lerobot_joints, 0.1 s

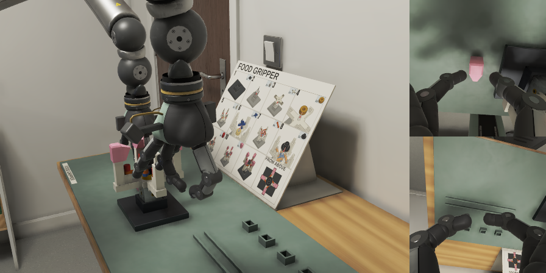R joints 129 58 -127 132 -75 12 53, 402 -290 183, 1 0 -100, -28 96 0, 14, tips 0 -17 129, 23 102 129, 0 15 131, -23 102 129. L joints 110 22 -128 115 -55 5 -91, 452 115 71, 0 0 -100, 3 -100 0, 32, tips 0 26 145, 23 -101 131, 0 -23 146, -23 -100 132. Torso joints 781. Base. Camera 172 -856 479, 40 86 -32, 90 -43 -4
{"right_j1.pos": 129.0, "right_j2.pos": 58.3, "right_j3.pos": -127.4, "right_j4.pos": 132.2, "right_j5.pos": -74.8, "right_j6.pos": 11.8, "right_j7.pos": 52.7, "right_grip.pos": 11, "right_thumb_x.pos": 0.0, "right_thumb_y.pos": -17.1, "right_thumb_z.pos": 129.1, "right_index_x.pos": 23.0, "right_index_y.pos": 102.1, "right_index_z.pos": 129.3, "right_middle_x.pos": 0.0, "right_middle_y.pos": 15.0, "right_middle_z.pos": 130.9, "right_ring_x.pos": -23.0, "right_ring_y.pos": 102.4, "right_ring_z.pos": 129.4, "left_j1.pos": 109.9, "left_j2.pos": 22.2, "left_j3.pos": -128.3, "left_j4.pos": 114.7, "left_j5.pos": -55.1, "left_j6.pos": 4.9, "left_j7.pos": -90.9, "left_grip.pos": 25, "left_thumb_x.pos": 0.0, "left_thumb_y.pos": 25.9, "left_thumb_z.pos": 144.8, "left_index_x.pos": 23.0, "left_index_y.pos": -101.2, "left_index_z.pos": 130.5, "left_middle_x.pos": 0.0, "left_middle_y.pos": -23.4, "left_middle_z.pos": 146.2, "left_ring_x.pos": -23.0, "left_ring_y.pos": -99.6, "left_ring_z.pos": 131.9, "t1.pos": 780.5, "forward.pos": 0.0, "left.pos": 0.0, "turn_left.pos": 0.0}

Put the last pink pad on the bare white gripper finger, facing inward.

{"right_j1.pos": 129.1, "right_j2.pos": 58.2, "right_j3.pos": -127.4, "right_j4.pos": 132.1, "right_j5.pos": -74.8, "right_j6.pos": 11.9, "right_j7.pos": 52.7, "right_grip.pos": 11, "right_thumb_x.pos": 0.0, "right_thumb_y.pos": -16.7, "right_thumb_z.pos": 129.1, "right_index_x.pos": 23.0, "right_index_y.pos": 102.4, "right_index_z.pos": 129.0, "right_middle_x.pos": 0.0, "right_middle_y.pos": 15.1, "right_middle_z.pos": 130.9, "right_ring_x.pos": -23.0, "right_ring_y.pos": 102.0, "right_ring_z.pos": 129.7, "left_j1.pos": 107.0, "left_j2.pos": 22.0, "left_j3.pos": -129.0, "left_j4.pos": 113.1, "left_j5.pos": -54.4, "left_j6.pos": 2.8, "left_j7.pos": -92.1, "left_grip.pos": 25, "left_thumb_x.pos": 0.0, "left_thumb_y.pos": 25.8, "left_thumb_z.pos": 144.8, "left_index_x.pos": 23.0, "left_index_y.pos": -102.4, "left_index_z.pos": 129.5, "left_middle_x.pos": 0.0, "left_middle_y.pos": -23.2, "left_middle_z.pos": 146.2, "left_ring_x.pos": -23.0, "left_ring_y.pos": -102.4, "left_ring_z.pos": 129.1, "t1.pos": 779.6, "forward.pos": 0.0, "left.pos": 0.1, "turn_left.pos": 0.0}
